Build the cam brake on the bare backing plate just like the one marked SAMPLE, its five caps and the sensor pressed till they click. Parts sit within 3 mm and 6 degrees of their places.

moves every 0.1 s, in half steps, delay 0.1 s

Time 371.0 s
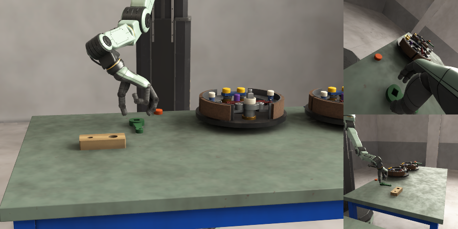C515 R470619706501600501598499517066t520514649i531599650m508598650r487548580e465546775

hold
hold
R503512500
R504522501499502502500
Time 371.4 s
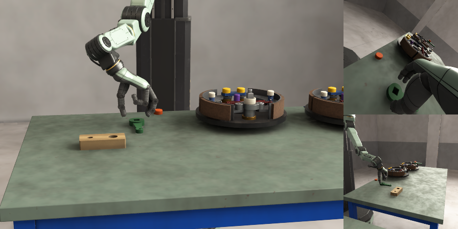C515 R470619705500600500598500517066t520514649i531599650m508598650r487548580e465545775

R504524501
R502522501
R500518500
R498514499
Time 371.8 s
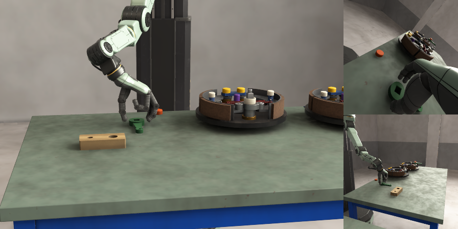C515 R470624706500600500599500517066t520514649i531599650m508598650r487548580e465545775

R500508500
R500502500
hold
hold
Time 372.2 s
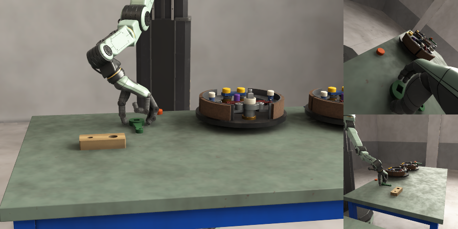C515 R470626705500600500599500517066t520514649i531599650m508598650r487548580e465544774

Rt500505500i500496500m500496500
Rt500506500i500495500m500495500
Ri500495500m500495500
Rt500504500i500495500m500495500
Rt500504500i500495500m500495500
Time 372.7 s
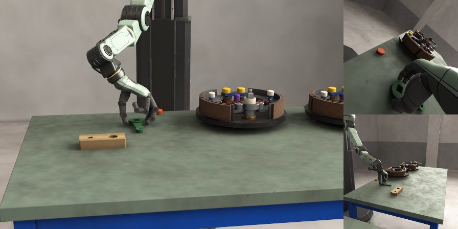C515 R470626705500600500599500517056t520519649i531594650m508594650r487548580e465544774

Ri500495500m500495500
Rt500499500i500494500m500495500
Rt500506499i499496499m500496499
Rt501523496i499490498m500490497r500500497
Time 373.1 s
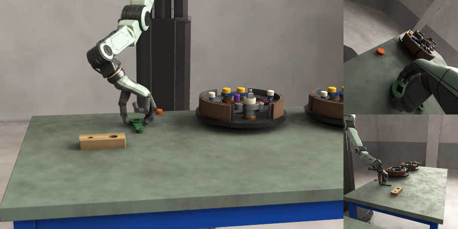C515 R470626705500600500599500517050t520520649i531589650m508589650r487548580e465544774

Rt503538490i498484496m500484494r500500496
Rt504542487i498481495m499482493
Rt504543487i498479495m499479493r500500497
Rr500500497
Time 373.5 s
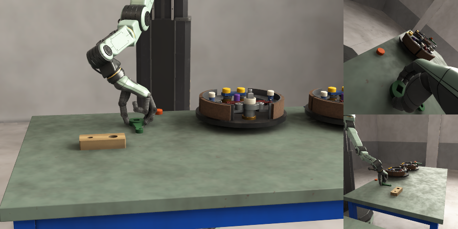C515 R470626705500600500599500517046t519523648i531588650m508587650r487548576e465544774

Rr500500497
Rt504542486r500500497
R500496500r500501497
R500492500
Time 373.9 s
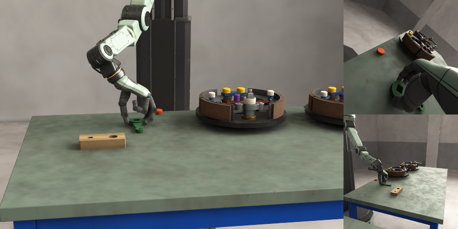C515 R470626705499600500599501517045t519523649i532588650m508587650r487548572e465544774

R503482500r500501497
R506468499
R524454498
R552442494i496478494m500479492r500502499
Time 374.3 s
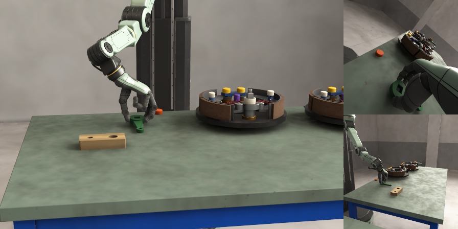C515 R471623705500600500599500517045t520524649i532588650m507587650r487550569e466546775

R577446491497500500500
R591454489496500499500
R597462491
R598464490497500498500
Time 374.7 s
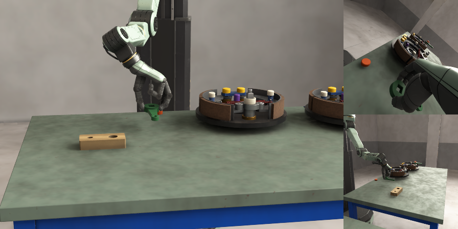C515 R486612703499600498599501516045t520524649i531588650m507587650r487552568e474550778

R598466490
R597466488497502498500
R597464488
R598464490496500499500
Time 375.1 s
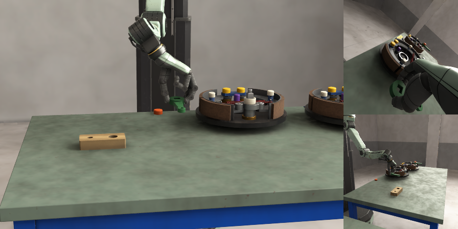C515 R508605700500600497599501516045t520524649i531588650m507587650r487552568e483551778

R597464488
R596464490497500498500
R597464488495500496500
R597464488
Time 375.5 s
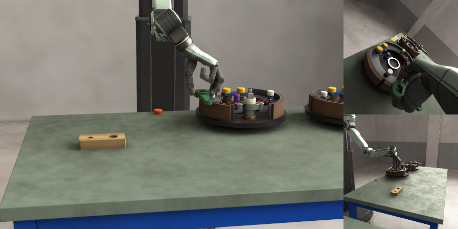C515 R530597697500600495599501516045t520524649i531588650m507587650r487552568e493548775

R596464490496500499500
R597464491496500499500
R594468492
R588472490495500496500
